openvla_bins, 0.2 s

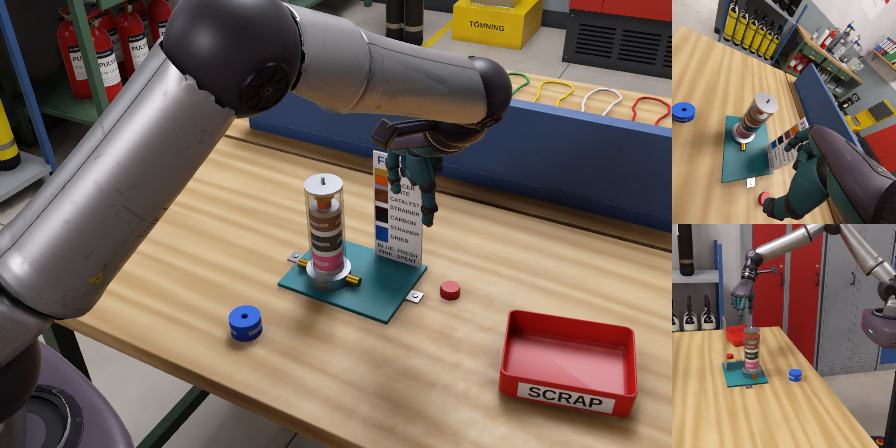R 104 -32 990, 5 81 59, -42 -52 75, 49, tips 15 3 124, 15 90 125, 6 44 74, -10 41 66, -22 38 59. Base. Camera 762, -5 -81 -59

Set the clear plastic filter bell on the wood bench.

98 108 137 128 118 119 128 128 128 128 128 128 128 128 128 128 128 128 128 128 129 129 128 128 128
